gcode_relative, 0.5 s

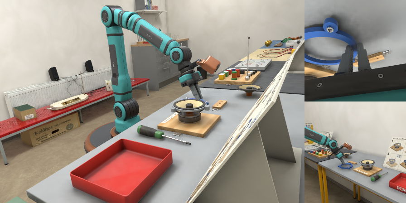R 633 107 27, 47 4 -88, -9 100 0, 11. Camera 1368 -647 346, -80 53 -30, 57 82 -8

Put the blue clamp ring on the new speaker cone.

G91 G1 X0.7 Y-0.4 Z13.2 A0.0 B0.1 C-0.5 S0.1
